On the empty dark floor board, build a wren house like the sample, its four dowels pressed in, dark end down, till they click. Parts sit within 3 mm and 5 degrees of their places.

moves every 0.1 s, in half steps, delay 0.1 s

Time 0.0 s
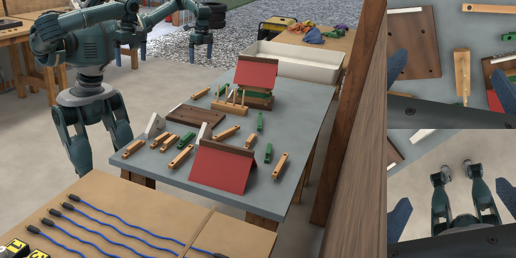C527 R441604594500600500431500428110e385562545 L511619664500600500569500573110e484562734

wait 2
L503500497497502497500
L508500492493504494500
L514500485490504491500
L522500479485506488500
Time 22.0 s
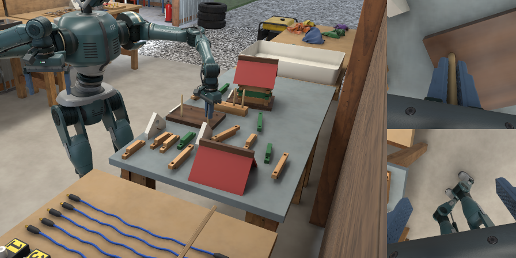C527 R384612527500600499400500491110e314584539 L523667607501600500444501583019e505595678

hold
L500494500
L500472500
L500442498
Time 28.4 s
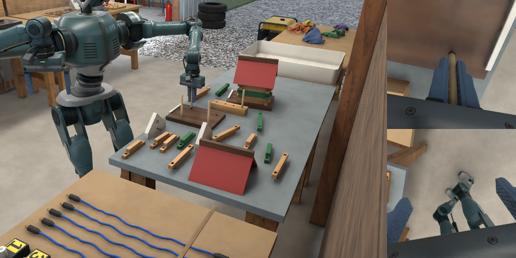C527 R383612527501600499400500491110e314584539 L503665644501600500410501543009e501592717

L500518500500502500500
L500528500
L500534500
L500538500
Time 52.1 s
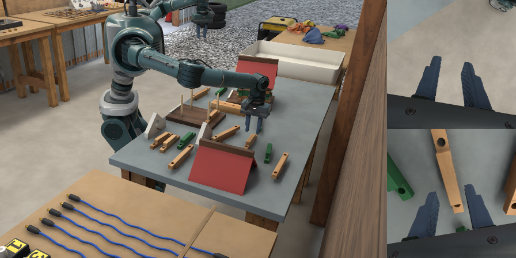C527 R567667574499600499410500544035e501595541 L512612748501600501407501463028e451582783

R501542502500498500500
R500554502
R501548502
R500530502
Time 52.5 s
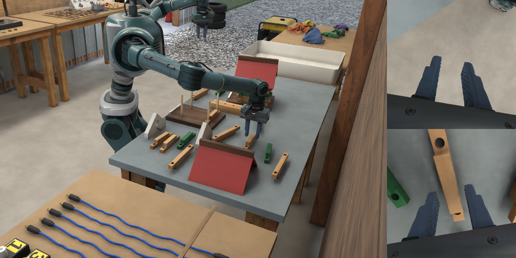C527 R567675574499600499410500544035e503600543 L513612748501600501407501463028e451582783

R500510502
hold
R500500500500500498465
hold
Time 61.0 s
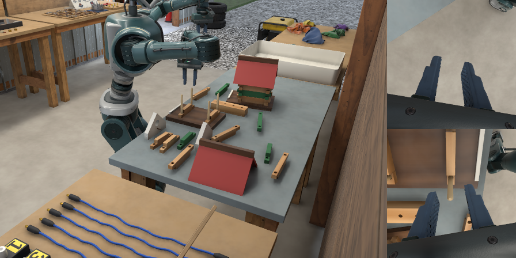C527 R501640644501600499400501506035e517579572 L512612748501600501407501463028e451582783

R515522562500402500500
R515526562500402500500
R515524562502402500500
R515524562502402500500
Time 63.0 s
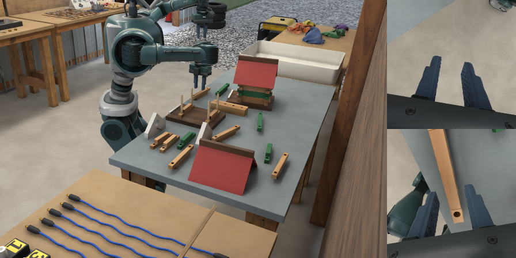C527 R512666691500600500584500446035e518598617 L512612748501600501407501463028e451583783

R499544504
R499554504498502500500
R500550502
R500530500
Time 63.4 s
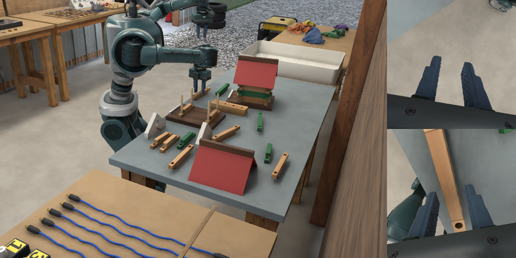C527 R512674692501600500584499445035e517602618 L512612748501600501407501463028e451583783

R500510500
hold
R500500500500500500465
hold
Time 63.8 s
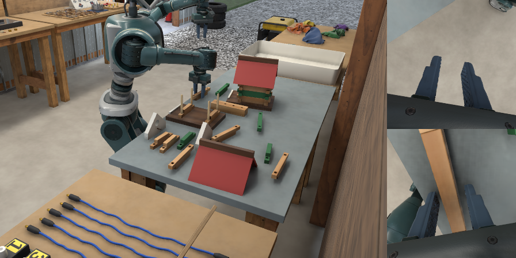C527 R512678692501600500584499445035e517604619 L512612748501600501407501463028e451583783

hold
hold
hold
hold
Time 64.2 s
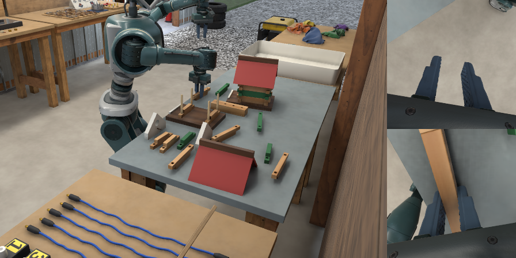C527 R512678692501600500584499445017e517604619 L512612748501600501407501463028e451583783

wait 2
R500476498500502500500
R501450490500508500500
R502432461500528500500
R503426431500554500500
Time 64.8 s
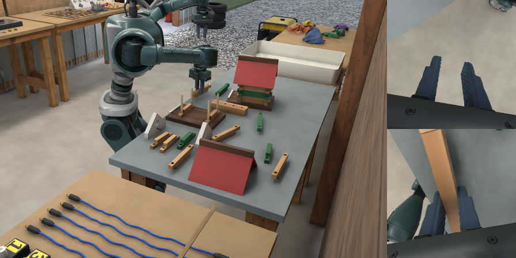C527 R512669689501600500578499438017e519599615 L512612748501600501407501463028e451583783

R505424406502572500500
R504426396500582500500
R503428391500586502500
R505428392500586502500
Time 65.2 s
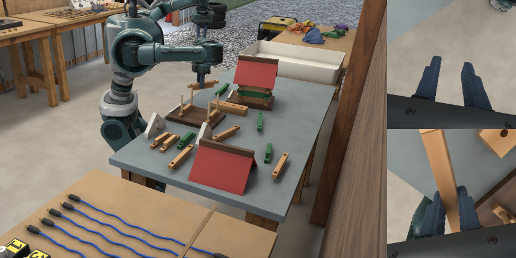C527 R513653668502600501533500406017e522590593 L512612748501600501407501463028e451583783

R505428390500586502500
R505434392498586501500
R503462402500578502500
R502496418500566502500
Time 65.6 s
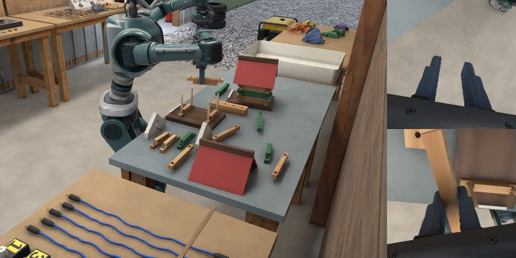C527 R514641646501600500474501404017e517583570 L512612748501600501407501463028e451583783

R503528449500542502500
R501542480
R499532496
R500512500
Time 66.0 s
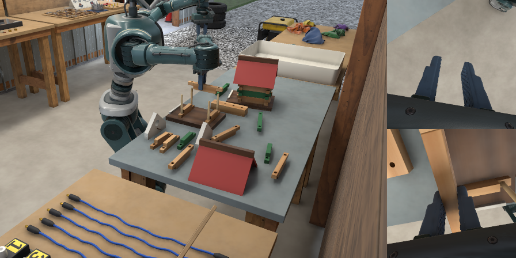C527 R515647639501600500456500410017e515587564 L513612748501600501407501463028e451583783

hold
hold
R501502502
R501508502499502498500
R500512502
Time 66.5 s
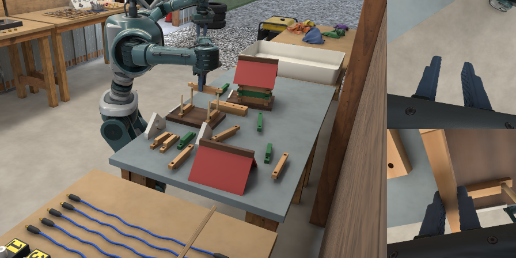C527 R515648639501600500456500410017e516587564 L512612748501600501407501463028e451583783

R500512500
R500512500
R500512500
R500508500
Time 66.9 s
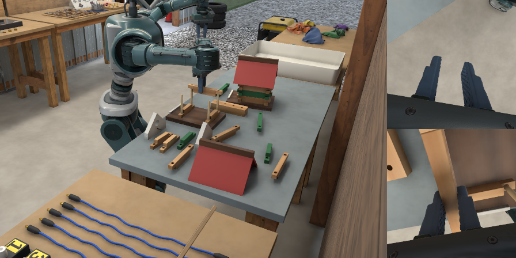C527 R515650639502600499456500410017e516588564 L512612748501600501407501463028e451583783

hold
hold
R500520500
R502540500
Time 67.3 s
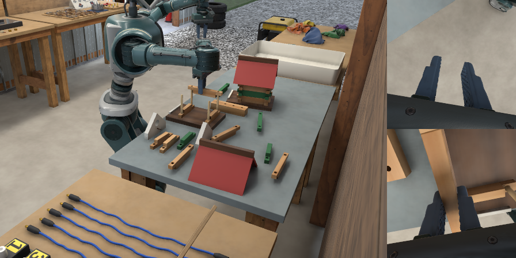C527 R515651639502600499456500410017e516589565 L512612748501600501407501463028e451583783

R501556502e504524509
R500560502e504522507
R500556502e502524507
R500544500e501524504
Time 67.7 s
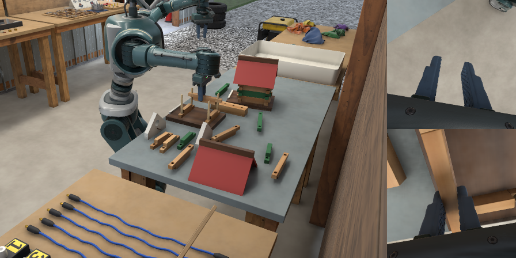C527 R515663640502600499456500410017e517594566 L512612748501600501407501463028e451583783

R500526500
hold
hold
hold
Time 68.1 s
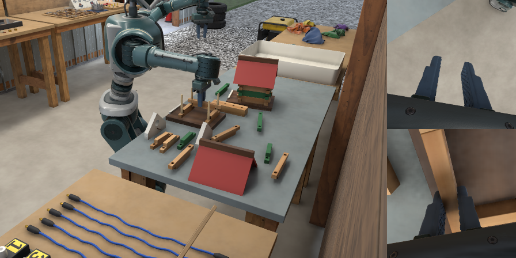C527 R515668640502600499456500410017e517597566 L512612748501600501407501463028e451583783

R500502500
R500504500
R500508500
R500508500
R500508500
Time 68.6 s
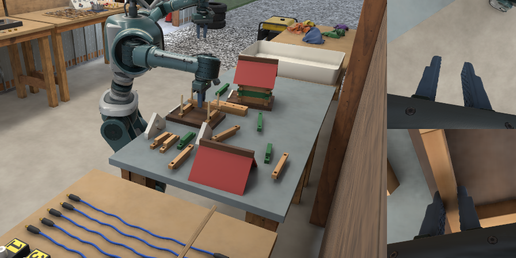C527 R515669640502600499456500410017e517597566 L512612748501600501407501463028e451583783

R500510500
R500512500
R500512500
R500510500
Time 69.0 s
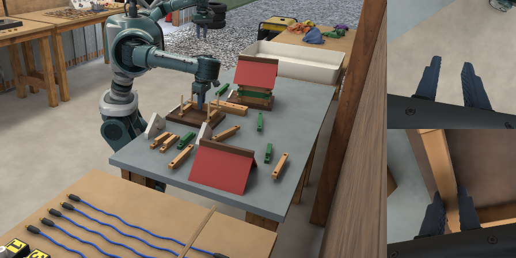C527 R515671640502600499456500410017e517599567 L512612748501600501407501463028e451583783

R500510500
R500510498
hold
hold
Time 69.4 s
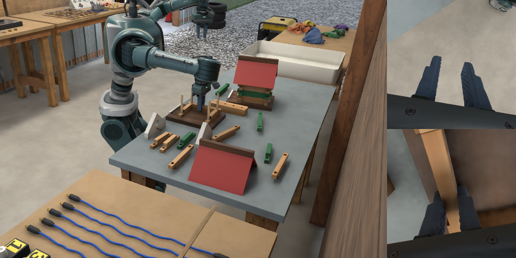C527 R515673640502600499456500410017e517599567 L512612748501600501407501463028e451583783

R500500500
hold
hold
hold
R500500500500500500518
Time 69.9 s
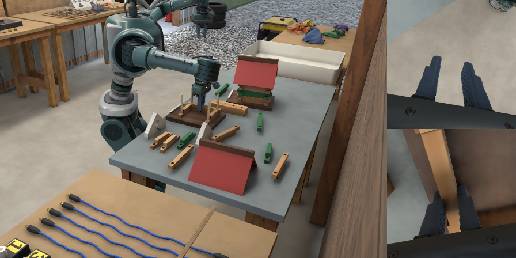C527 R515673640502600499456500410017e517599567 L512612748501600501407501463028e451583783

hold
hold
hold
R500490500
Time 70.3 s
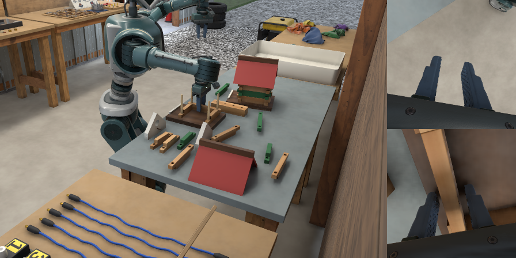C527 R515673640502600499456500410035e517599567 L512612748501600501407501463028e451583783

R502466500
R502436500
R502404499
R507384489499504498500
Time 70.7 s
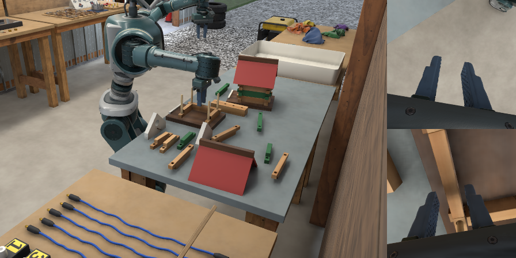C527 R515660640502600499456500410035e516593565 L512612748501600501407501463028e451583783

R520382470499514498500
R537402443497524495506
R559442416498534493500
R571480399498542491500e450488419
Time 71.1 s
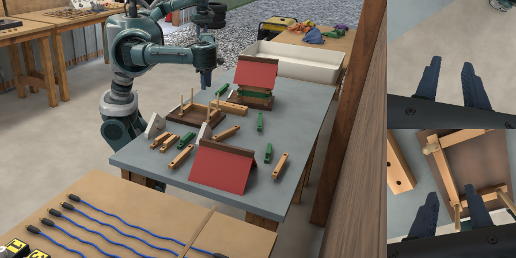C527 R523640629505600498442501419035e510583555 L512612748501600501407501463028e451583783

R576506389498546491500
R576516389499546489500
R576520389499544489500
R578520390499544487500
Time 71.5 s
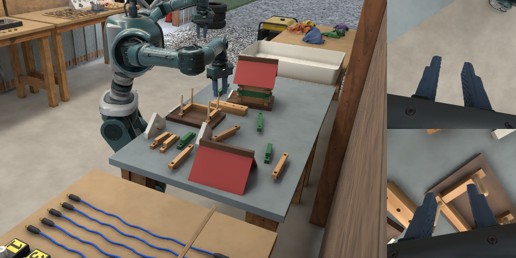C527 R538642605511599494419506442041e499585540 L512612748501600501407501463028e451583783

R576520389501546488500
R576520389501546488500
R578518390501544488500e473510477
R577518392503544486500e478506482
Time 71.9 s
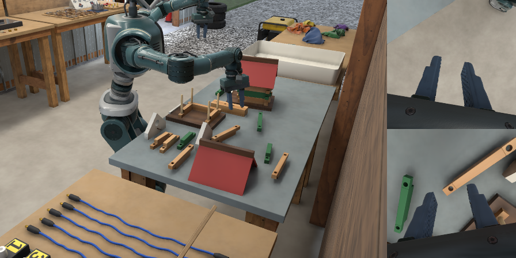C527 R554646581517598491405513472041e492589533 L512612748501600501407501463028e451583783

R577518392504544485500e481508485
R576518389504544485500e493508494
R578518390504544485500
R580518390506544485500
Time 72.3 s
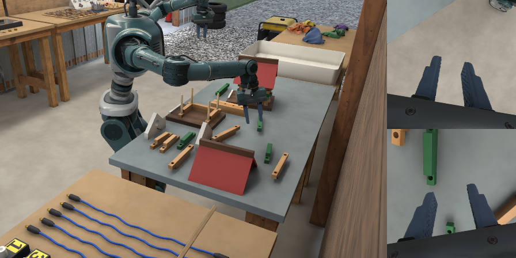C527 R570650557523597487403524504041e490590531 L512612748501600501407501463028e451583783

R579518392506544485500
R577520394506542485500
R573524399506540483500
R561534416506532485500
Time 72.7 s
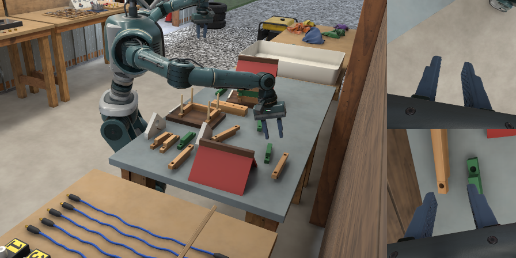C527 R585655534528595484412532535041e495594535 L512612748501600501407501463028e451583783

R536546456504518491500
R516546487501506496500
R505526503
hold
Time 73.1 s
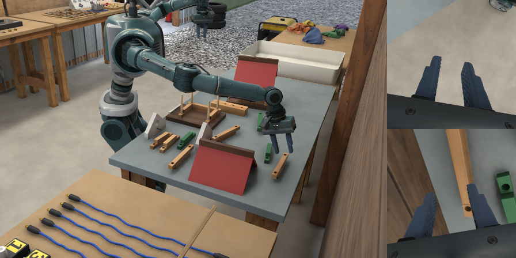C527 R589663528530594483416534542041e498598538 L512612748501600501407501463028e451583783

R501500502
hold
R501506502
R501518502
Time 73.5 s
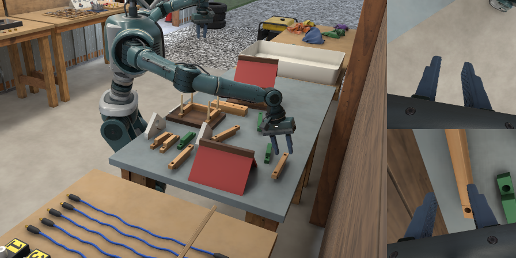C527 R590664528530594483416535542041e499598538 L512612748501600501407501463028e451583783

R501532502
R500542502
R502544500
R500540500
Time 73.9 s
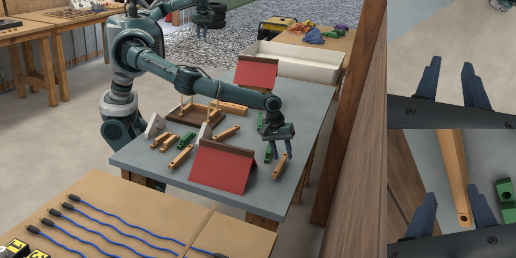C527 R590672528530594483416535542041e500602540 L512612748501600501407501463028e451583783

R500530500
R500516502502500500500
hold
hold
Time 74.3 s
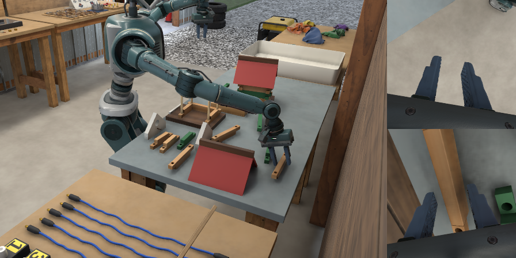C527 R590676529530594484416534542041e500604541 L512612748501600501407501463028e451583783

R500500500500500500460
hold
hold
hold
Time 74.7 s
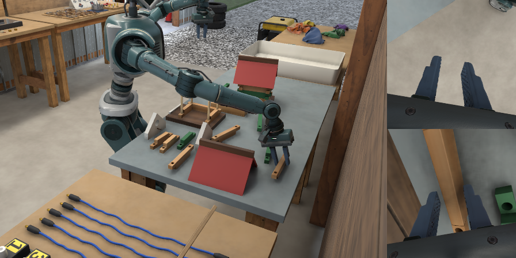C527 R590676529530594484416534542023e500604541 L512612748501600501407501463028e451583783

hold
hold
hold
hold
R500476500
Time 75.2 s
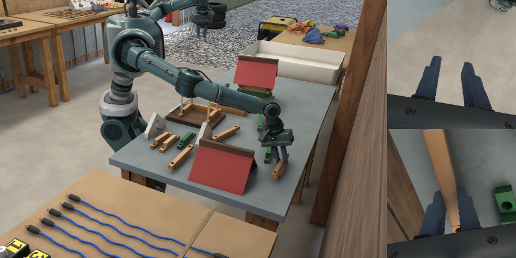C527 R590675529530594484416534542017e500604541 L512612748501600501407501463028e451583783

R495450505500504500500
R478424523504512501500
R455418546510524502500
R434432572515536504500
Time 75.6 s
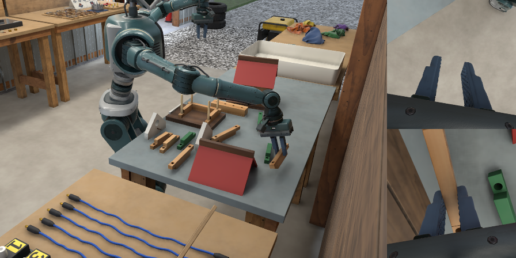C527 R585662533529594484420533551017e495597535 L512612748501600501407501463028e451583783

R418454588517544504500e458470462
R412466595519548505500e460478471
R409468596519550505500e467484477
R409468598517550506500e475490483
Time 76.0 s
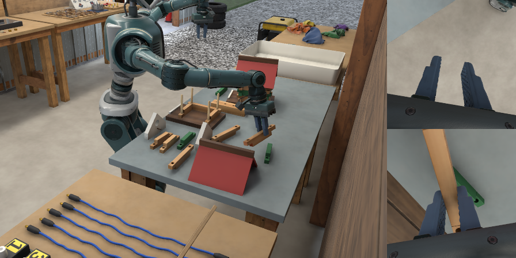C527 R568653552522597487442524578017e487592529 L512612748501600501407501463028e451583783

R409468598517550506500e482486489
R409468596516550508500e493488496
R409468596515550508500
R409468596512550509500
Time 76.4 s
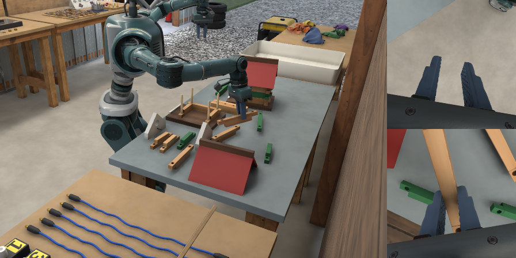C527 R549646572515598491472513595017e484590527 L512612748501600501407501463028e451583783

R409468596512552509500
R409466596512552509500
R409466598512550509500
R409468598510550511500e538476530
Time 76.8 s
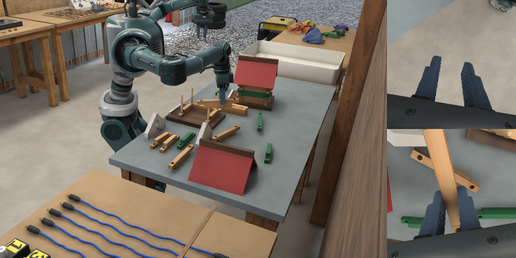C527 R531639593508600495508504600017e488588530 L512612748501600501407501463028e451583783

R412472595508550510500
R418498586506548510500
R430526573506540510500
R457546547504524507500
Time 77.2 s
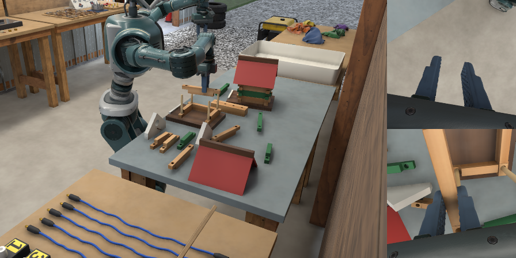C527 R516637609502600498537501593017e495585536 L512612748501600501407501463028e451583783

R483550518
R495534505501502502500
hold
hold
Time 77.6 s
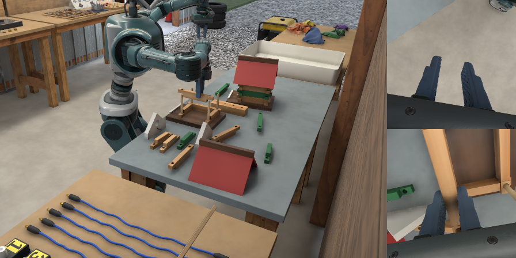C527 R512645613499600499544501590017e499588539 L512612748501600501407501463028e451583783

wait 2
R500500498
R500504498
R499508498500500498500
R499508498
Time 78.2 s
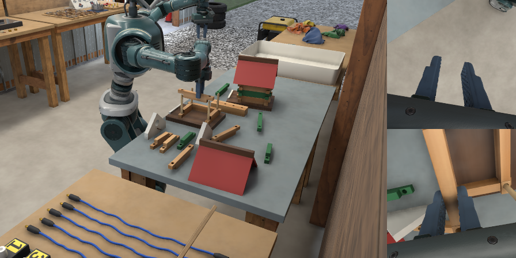C527 R512646613500600499544501590017e499589539 L512612748501600501407501463028e451583783

R499508498
R500510498
R500510500
R500508500
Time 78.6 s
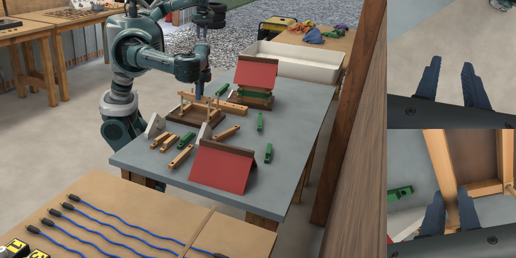C527 R512648612500600499544500590017e499590539 L512612748501600501407501463028e451583783

R500508500
hold
R500502500
hold
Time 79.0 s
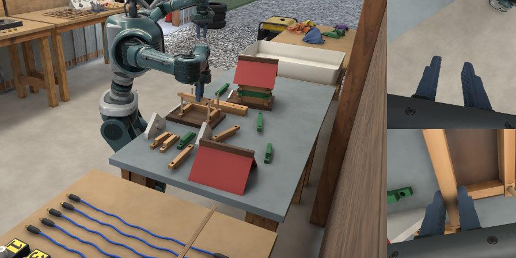C527 R512649612500600499544500590017e499590538 L512612748501600501407501463028e451583783

hold
R500520500
R500540500
R500556500e504522501
R500558500e503520505
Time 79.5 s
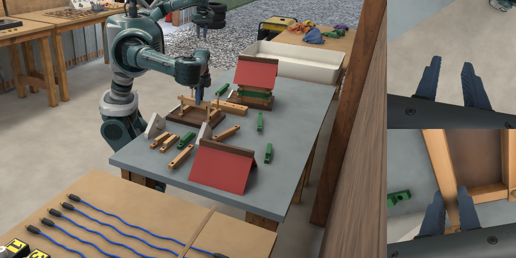C527 R512657612500600499544501590017e499593539 L512612748501600501407501463028e451583783

R500554500
R500544500
R500526500
R500510500
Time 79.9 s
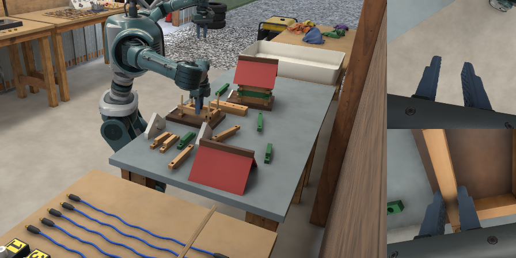C527 R512666612500600499544501590017e500597540 L513612748501600501407501463028e451583783

hold
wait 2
R500502500
R500506500
R500508500
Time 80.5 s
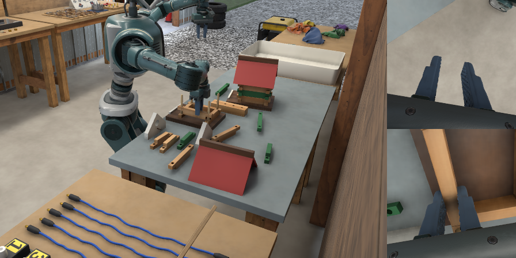C527 R512666612500600499544501590017e500597540 L512612748501600501407501463028e451583783

R500508500
R500510500
R500510500
R500510500
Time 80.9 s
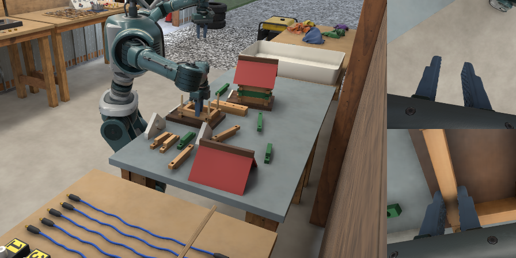C527 R512668612500600499544501590017e500599540 L512612748501600501407501463028e451583783

R502512500
R502512500
R500510500
R500506500
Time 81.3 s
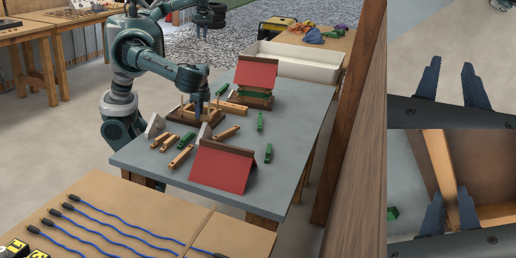C527 R512671613500600499544501590017e500600540 L512612748501600501407501463028e451583783

R500506500502500500500
hold
hold
R500500500500500500500
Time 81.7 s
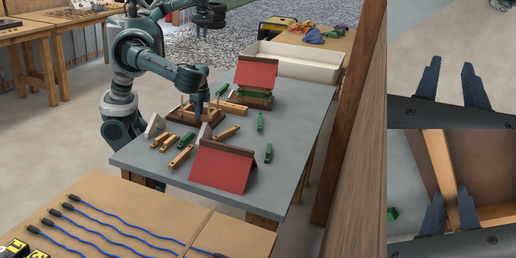C527 R512671613501600499544500590017e500600540 L512612748501600501407501463028e451583783

hold
hold
hold
R500500500500500500518
hold
